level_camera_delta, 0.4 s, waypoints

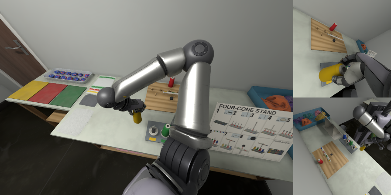R -47 420 273, 0 100 0, 86 0 50, 33, tips 13 15 104, 20 61 105, 6 61 105, -9 36 47. Base. Head -45 49. Camera 657, 0 75 66, 100 -1 0

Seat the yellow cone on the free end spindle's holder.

R509498499500500501485t501511498i499494499m500495499r500500500 B433453500
